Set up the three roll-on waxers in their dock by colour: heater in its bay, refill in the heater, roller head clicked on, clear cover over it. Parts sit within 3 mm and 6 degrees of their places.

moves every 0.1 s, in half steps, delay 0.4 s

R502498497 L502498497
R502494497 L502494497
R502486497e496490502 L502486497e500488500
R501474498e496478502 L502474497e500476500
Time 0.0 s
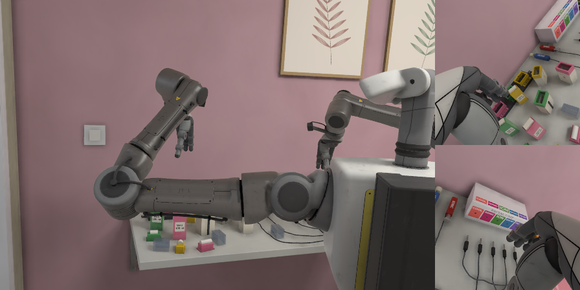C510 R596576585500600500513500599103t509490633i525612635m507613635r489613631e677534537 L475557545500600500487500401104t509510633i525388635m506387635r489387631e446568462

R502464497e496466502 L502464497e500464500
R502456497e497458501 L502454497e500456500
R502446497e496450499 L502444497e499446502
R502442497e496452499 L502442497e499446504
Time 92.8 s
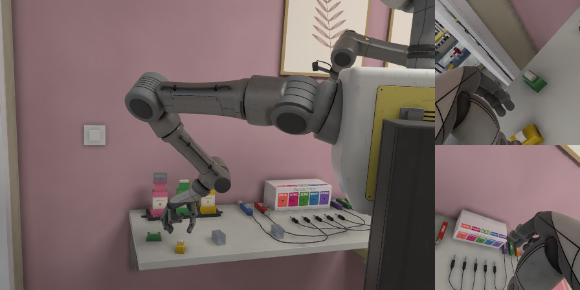C510 R596527585500600500513500599103t509490633i525612635m507613635r489613631e677485537 L474624549500600501600500499044t514480634i525420635m507419635r489456571e456514499

L501514496499500502500
L501530496t500499500m500502500
L502542497t501496500i500504500m500505500
L502542497m500505500
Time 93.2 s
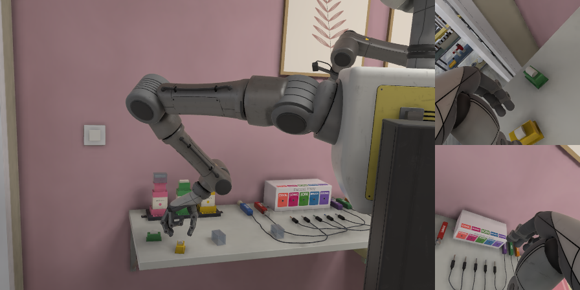C510 R596527585500600500513500599103t509490633i525612635m507613635r489613631e677485537 L474625549500600500600499501044t514480634i525420635m507419635r489456571e456515500

L502534497t501496500i500504500m500505500
L501522496t500497500i500504500m500505500
Lt500497500m500505500
Lt500497500i500504500m500505500
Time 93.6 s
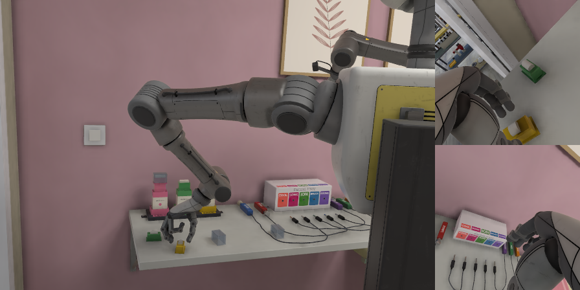C510 R596527585500600500513500599103t509490633i525612635m507613635r489613631e677485537 L474632548500600500600500501039t514477634i525422635m507423635r489456571e457519501

Lt500497500i500503500m500505500
Lt500497500i500503500m500505500
Lt501497500i500504500m500505500
Lt500500501m500503500
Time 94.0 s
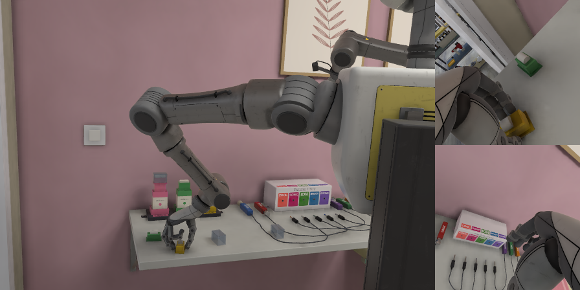C510 R596527585500600500513500599103t509490633i525612635m507613635r489613631e677485537 L474636548500600500600500501030t515474634i525426635m507429635r489456571e458523502

Lt500501500i500504500m500500499
Li500504500
hold
Li500504500
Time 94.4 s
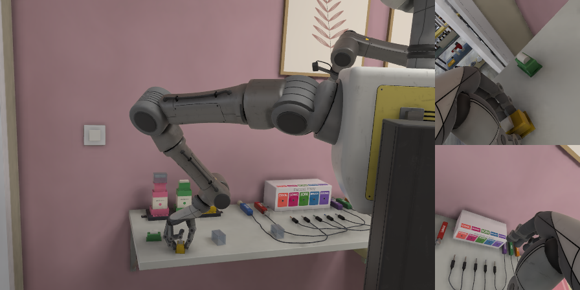C510 R596527585500600500513500599103t509490633i525612635m507613635r489613631e677485537 L474636548500600500600500501023t515471634i525431635m507434636r489456571e458523502

Lt501486497i499504498m499505498r500500499
Lt503471491i498511496m499512495r500500497
Lt505460484i497517493m499517492
Lt504463485i497518493r500500497
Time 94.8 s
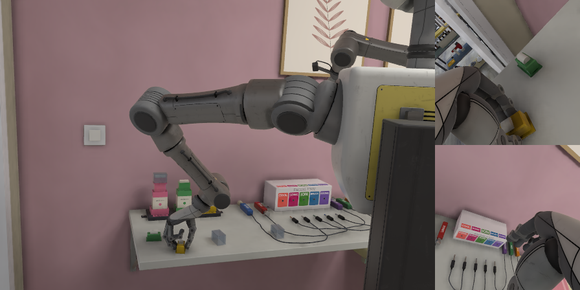C510 R596527585500600500513500599103t509490633i525612635m507613635r489613631e677485537 L474636548500600500600500501023t515473634i526435635m507434635r489456571e458523502

L501484498500502500500t504463484i497520492m499519491r500500497
L503466499500506500500t504464484r500500497
L505442511500514500500t504464484r500500497e495462497
L509426525500524500500t504463484r500499497e495450497
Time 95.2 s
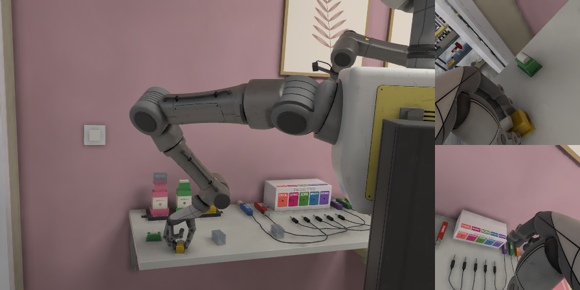C510 R596527585500600500513500599103t509490633i525612635m507613635r489613631e677485537 L474636548500600500600500501018t515469634i525435635m507435634r489456568e458523502

L513422549500532500500t504463484r500499497
L517426572500538500500t504463484r500499497
L522440589500540500500t504463484
L523450599501538498500t504463484r499499498
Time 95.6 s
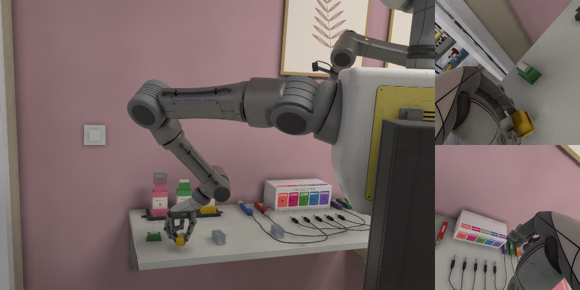C510 R596528585500600500513500599103t509490633i525612635m507613635r489613631e677485537 L474628550500600500600500494017t515469634i527435635m508435635r489456564e457518501

L525458603501538498500t504463484
L525460603501540498500t504463484r500499500
L526462601500540500500t504463484r500499500e524496540
L528462603503540499500t504463484
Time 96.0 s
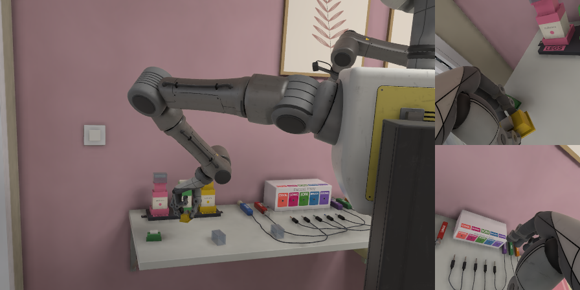C510 R596527584500600500513500599103t509490633i525612635m507613635r489613631e677485537 L478614566500600499594500467017t515469634i527435635m508435635r489455561e457510501

L527462604503538499500t504463484
L525462603503538499500t504463484
L527462604503540499500t504463484
L525462603503540499500t504463484e536500548
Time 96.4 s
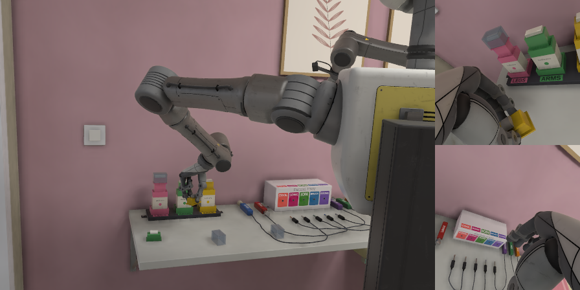C510 R596527585500600500513500599103t509490633i525612635m507613635r489613631e677485537 L482606588500600499582499442017t515469634i527435635m508435635r489453560e460509508

L525462603503540499500t504463484
L526462601503538499500t504463484
L525470596503536499500t504463484
L522478586503532499500t504463484
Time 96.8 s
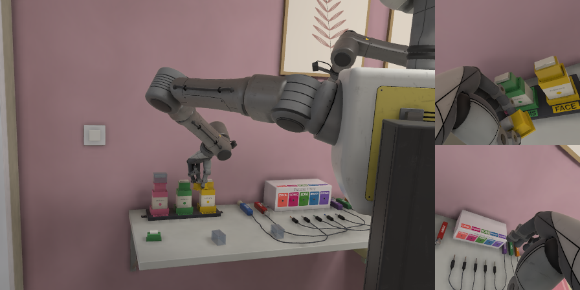C510 R596527585500600500513500599103t509490633i525612635m507613635r489613631e677485537 L487599610500600499562499421017t515469634i527435635m508435635r489453560e465510516

L517492564503524499500t504463484
L512502539503516499500t504463484
L506504516t504463484e523512523
Lt504463484e514502514
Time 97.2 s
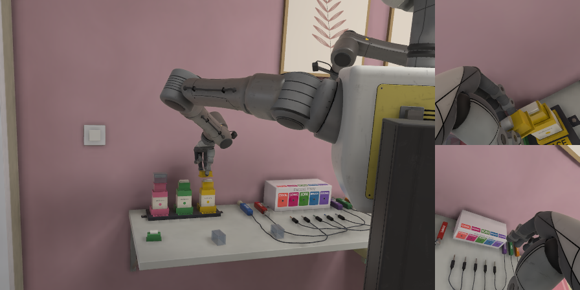C510 R596528585500600500513500599103t509490633i525612635m507613635r489613631e677485537 L491592632500600499538499408017t515469634i527435635m508435635r489453560e474510526

L501498496502500501500t504463484
Lt504463484
L504500498t504464484
L503516495501498503500t504464484
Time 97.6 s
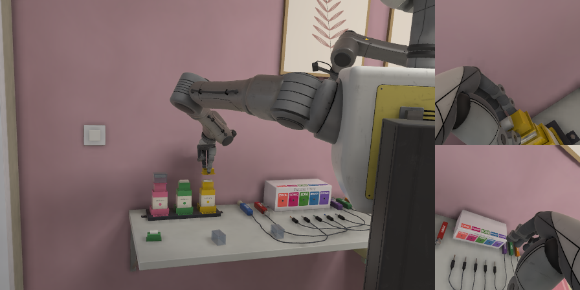C510 R596528585500600500513500599103t509490633i525612635m507613635r489613631e677485537 L493593640500600499529499404017t515469634i527435635m508435635r489453560e480512532

L504532493503496507500t504463484
L502534494t504464485
L502524494t504464485
L502518497t504463484
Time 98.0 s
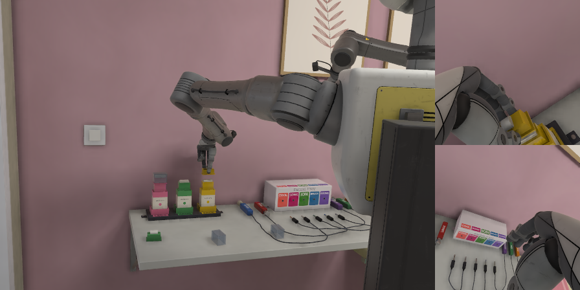C510 R596527585500600500513500599103t509490633i525612635m507613635r489613631e677485537 L493593640500600500529500404017t515469634i527435635m508435635r489453560e480511532

L503520495t504463484
L503526495t504463484
L502532497t504463485
L502538497t504463485
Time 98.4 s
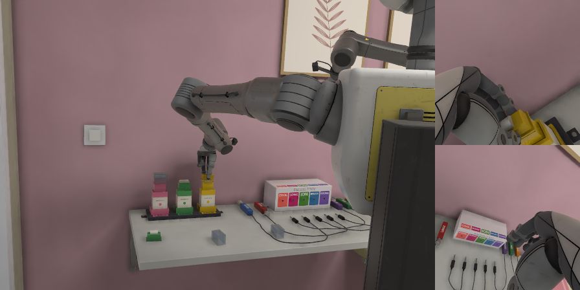C510 R596527585500600500513500599103t509490633i525612635m507613635r489613631e677485537 L493599640497600501530502405017t515469634i527435635m508435635r489453560e481515533

L501538496t504462484i496518493m498518492
L501538496497500501500t504462484
Lt504462483
L501536496t504462484m499517492
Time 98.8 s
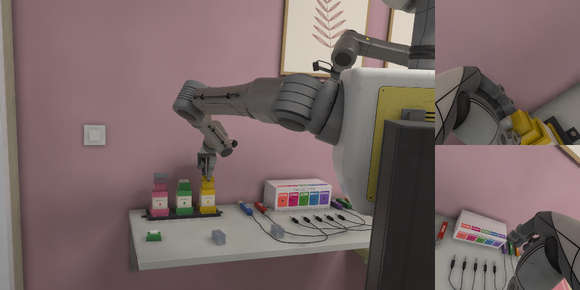C510 R596527584500600500513500599103t509490633i525612635m507613635r489613631e677485537 L493601640497600502531503405017t515469634i527436635m507435634r489453560e482518533

Lt504462484
Lt505462484
L500524493t505462484
L500512493t503468488i497514495m500513495
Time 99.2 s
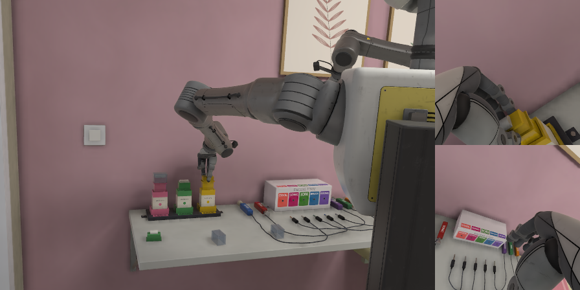C510 R597527584500600500513500599103t509490633i525612635m507613635r489613631e677486537 L493602640497600502530503405017t515469634i526436635m506435634r489453560e483519534

L501506496t501488497i499506498m500505498
L501504496t500501500i500501500m500501500
L502502494i500499500m500499500
L503500492t500499500
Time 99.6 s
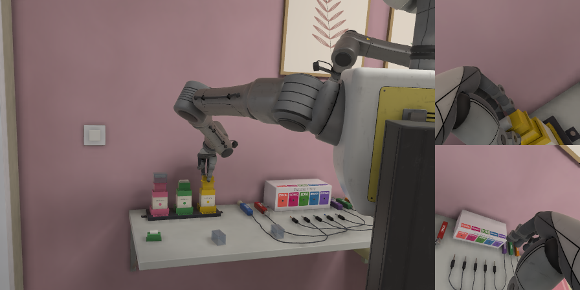C510 R596527584500600500513500599103t509490633i525612635m507613635r489613631e677486537 L493602640497600502530502405017t515470634i526436635m505436634r489453560e482518534

L503490492t500499500i500499500m500498500
L502476494t500501499i500497499m500497500
L500452493t499504500i500491500m500492501r500501503
L497436486t500501500i500494500m500496501r500502505e490462493
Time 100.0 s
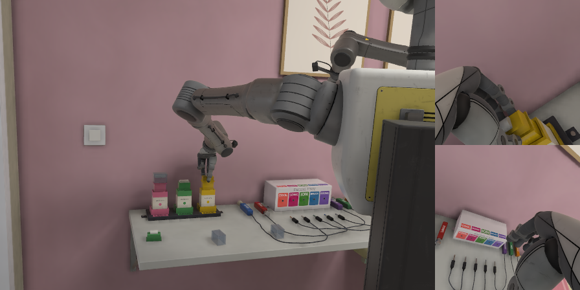C510 R596528585500600500513500599103t509490633i525612635m507613635r489613631e677486537 L493602640497600501530502405021t515473634i526435635m506435633r489453560e482518533

L481444463500502500500t500502500i500494501m501495501r500501506e473458475
L465462441t499504500i500494501m501493501r500501506
L450492416498504499500t499505500i500493500m501492500r500501505
L442510406m500494500r501501504
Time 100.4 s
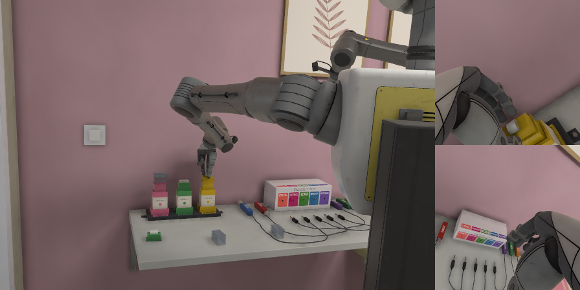C510 R596527585500600500513500599103t509490633i525612635m507613635r489613631e677485537 L493596639497600501531502405030t514475634i526429635m506429634r489454562e480515532

L437526400498506499500t500501500
L439530400499506497500r500501501
L441532401498506496500
L441532401497506498500e465486436
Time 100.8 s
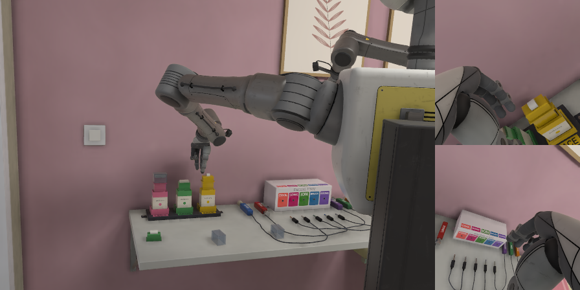C510 R596527584500600500513500599103t509490633i525612635m507613635r489613631e677485537 L485590626497600501529502404042t514479634i526421635m507421635r489456569e471507522

L441532401498506499500e470486440
L441532401498506499500
L440532402499506497500
L440534402499504497500
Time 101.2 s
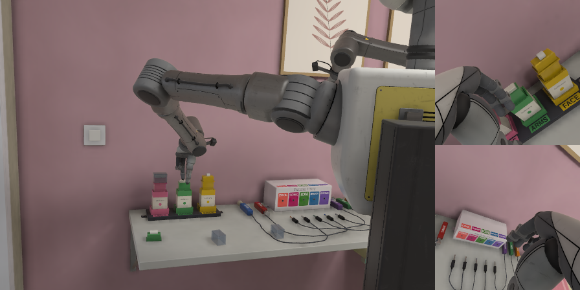C510 R596527585500600500513500599103t509490633i525612635m507613635r489613631e677485537 L472596606498600501525501403043t514479634i526420635m506419635r489457571e459505506

L444544407499504497500
L448556415498504499500
L458568429
L472576448
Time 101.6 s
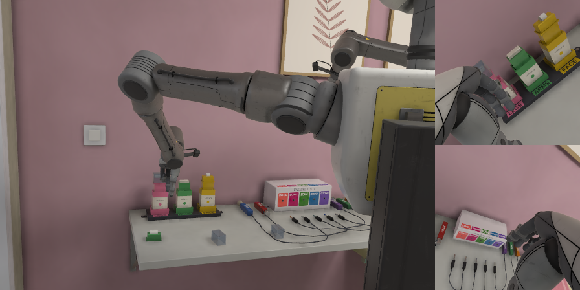C510 R596527585500600500513500599103t509490633i525612635m507613635r489613631e677485537 L460604586499600500521501402043t514479634i526420635m506419635r489457571e453501491

L483566467
L492548483
L498522492
L502506497
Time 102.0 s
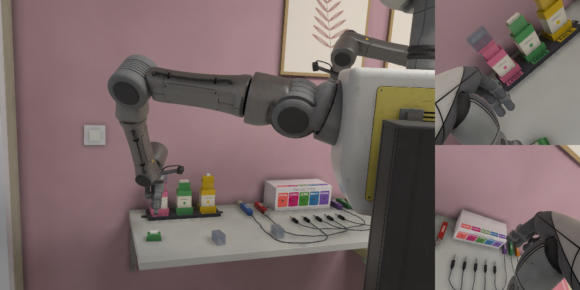C510 R596527584500600500513500599103t509490633i525612635m507613635r489613631e678485537 L450616570500600500519500402043t514479634i526420635m506419635r489457571e450504481

L502498497
hold
L502500497
L504512498500502500500
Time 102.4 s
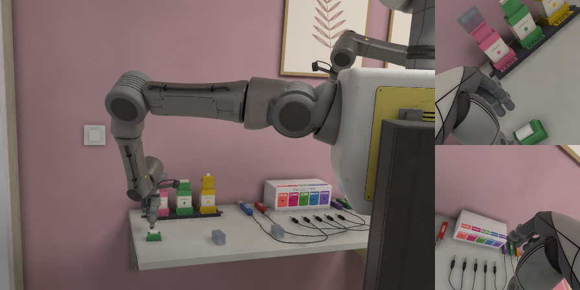C510 R596527585500600500513500599103t509490633i525612635m507613635r489613631e678486537 L448625567500600500519500402043t514479634i526420635m506419635r489457571e449513479

L505528496t500499500m500501500
L505540496t501495500i499504500m500504500
L505542496
L503534495t501496500i500504500m500504500
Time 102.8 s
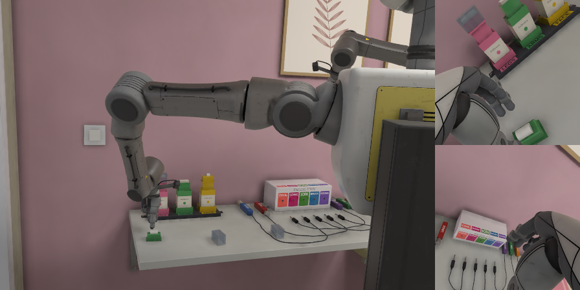C510 R596527585500600500513500599103t509490633i525612635m507613635r489613631e678486537 L448625567500600500519500402043t514479634i526420635m506419635r489457571e449514479

L502522497t501497500i500503500m500504500
L502510497t500497500i500504500m500504500
L502502497t501497500m500504500
Lt501497500i500504500m500504500
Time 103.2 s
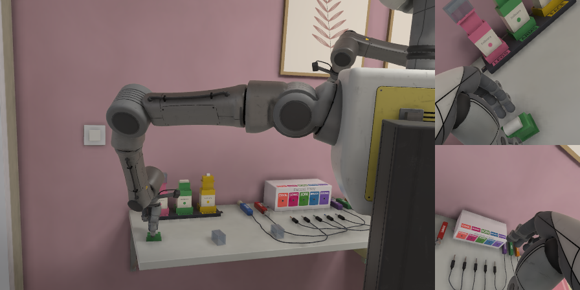C510 R596527585500600500513500599103t509490633i525612635m507613635r489613631e678485537 L449634567500600499518499402036t514475634i525423635m506423635r489457571e449521479

Lt501497500i500503500m500504500
Lt501497500i500504500m500504500
Lt501497500i500504500m500504500
Lt500501500i500504500m500501500
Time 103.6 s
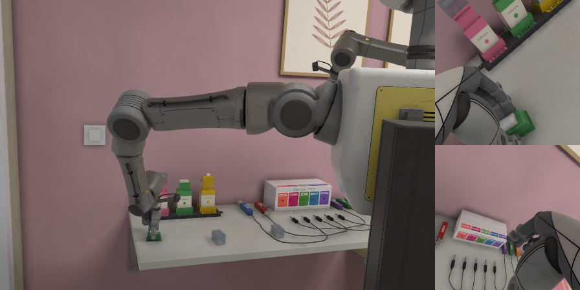C510 R596527585500600500513500599103t509490633i525612635m507613635r489613631e678485537 L449636567500600499518499402027t515472634i525428635m506428635r489457571e449525479

Lt500495499i500501500m500502499
Lt502479494i499507498m500508497r500499498
L503486499t504466487i498514495m500515494r500500497
L503472502t504463484i497518493m499518492r500500497
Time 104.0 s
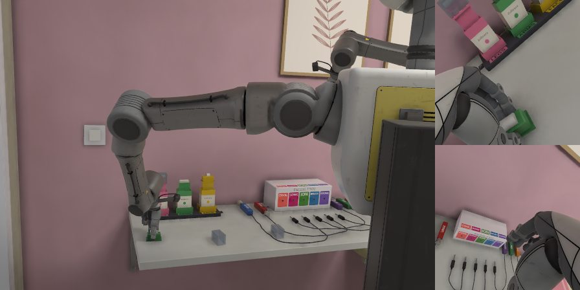C510 R596527585500600500513500599103t509490633i525612635m507613635r489613631e678485537 L449636567500600499518499402022t515470634i526432635m506432635r489457571e449525479

L508458520t504464484i497519493m499520491r500500497
L517450540500498500500t504464484i497520492r500500497
L525438564500496500500t504464484r500500497
Re494500501 L529432579500496500500t504464484i497519493r500499497e523450573
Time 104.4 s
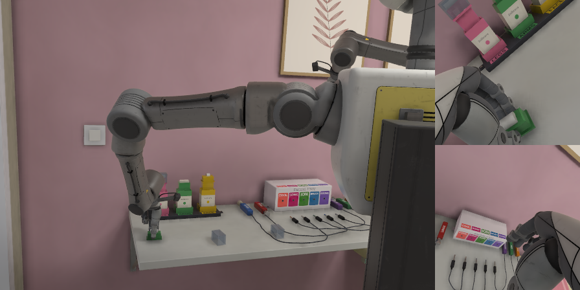C510 R596527585500600500513500599103t509490633i525612635m507613635r489613631e678486537 L449634568500600500518500402018t516466634i526432635m507432635r489456569e449524479

Re494498501 L530430589500494500500t504463484r500499497e530452578
L532428593502494501500t504463483r500499497e534456575
L533430591502494501500t505463483
L533428591500494500500t505463483r500499498
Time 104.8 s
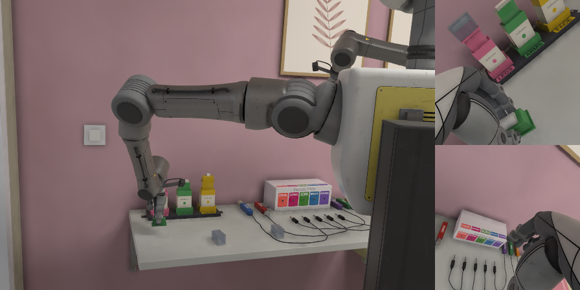C510 R596527585500600500513500599103t509490633i525612635m507613635r489613631e678486537 L453624578500600500520500402018t516467634i526433635m509433635r489456565e451516486

L535430593500494500500t505463484r500498499
L535428593501494503500t505464484m497520490
L536430594501496503500t505463484
L533434594500496500500t505463483
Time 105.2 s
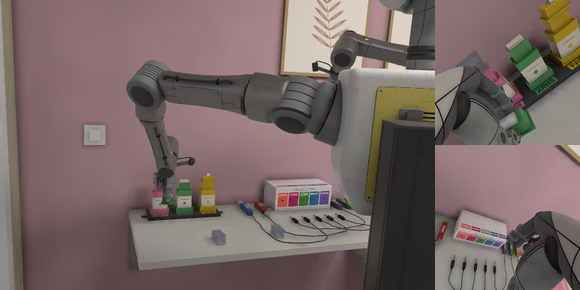C510 R596528585500600500513500599103t509490633i525612635m507613635r489613631e677485537 L458610597501600500524500403017t516467634i526433635m509433635r489455561e457506500

L532446589500496500500t505463483e568484579
L528464576t505463483e565498572
L521488552t505463484e551510553
L513510528t505463484
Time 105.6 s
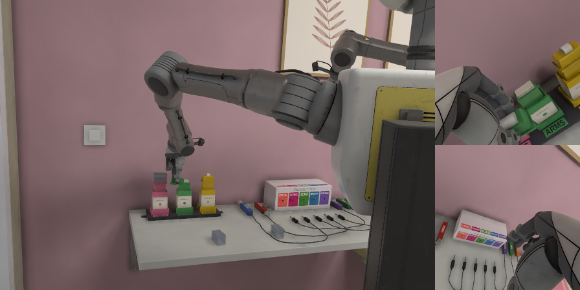C510 R596527585500600500513500599103t509490633i525612635m507613635r489613631e677485537 L464596617501600500527499404017t516467634i526433635m509433635r489453560e465499514

L506512509t506463484
L503506499t506463483
Lt506463483
L503498495502500501500t506463484
